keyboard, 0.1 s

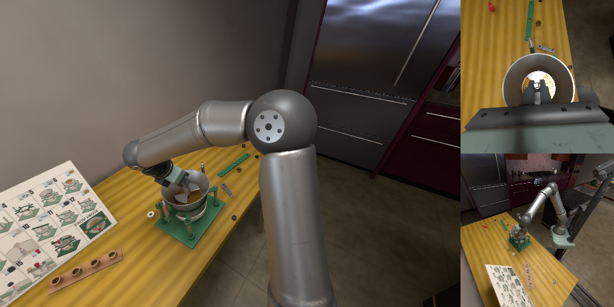R -158 499 479, 30 85 43, 83 -1 -56, 10. Base. Camera 702, 0 62 78, 100 0 0

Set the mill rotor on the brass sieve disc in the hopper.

> f4 x10
